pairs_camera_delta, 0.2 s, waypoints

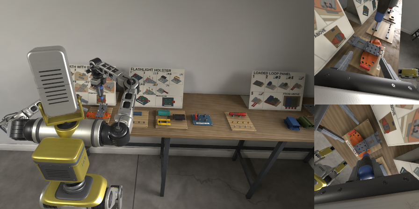R -378 -81 1291, -4 80 60, 30 -56 77, 29. L -492 8 1337, 77 36 53, 25 59 -77, 80. Base. Camera 916, 4 -80 -60

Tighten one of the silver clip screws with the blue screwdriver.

R: position x=+1 y=-1 z=+0 rotation rx=+1.1 ry=-22.7 rz=-17.1 grip=-9 | L: position x=+0 y=+0 z=+0
